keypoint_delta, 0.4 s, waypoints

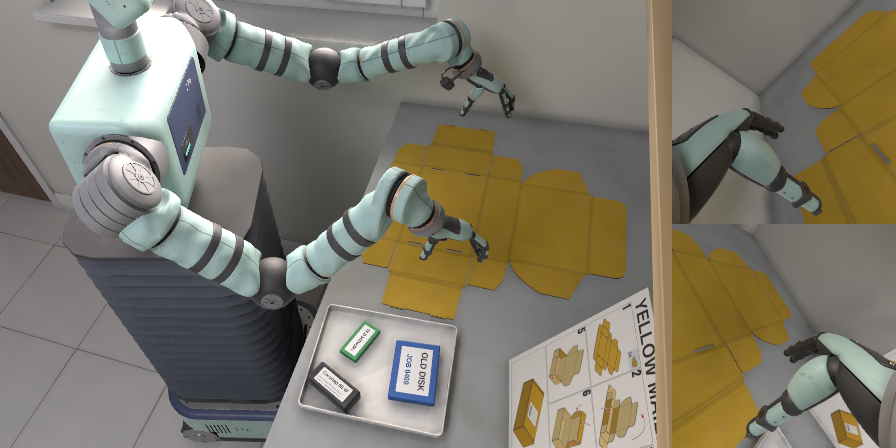R 132 828 621, -2 100 0, 100 2 0, 81, tips 13 -10 103, 18 89 104, 3 90 105. L 259 831 1014, -2 100 0, -100 -2 10, 81, tips 13 10 103, 18 -89 104, 3 -89 105. Base. Camera 952, -7 76 65, 100 9 0

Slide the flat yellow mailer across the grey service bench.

R501536500499500500499500500 L499536500500500500500500499 B500500500
